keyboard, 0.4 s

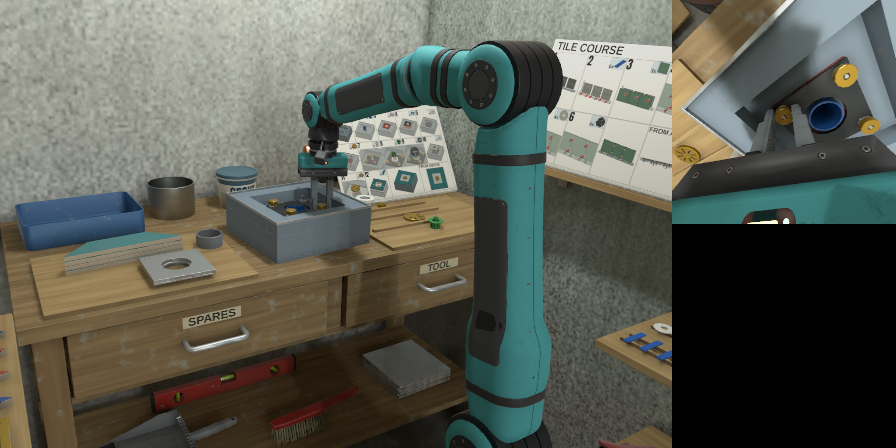R -20 430 1338, 0 100 0, -98 0 -19, 22. Camera 517, 1 34 94, 100 -3 0

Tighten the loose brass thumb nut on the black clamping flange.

> e45 x9
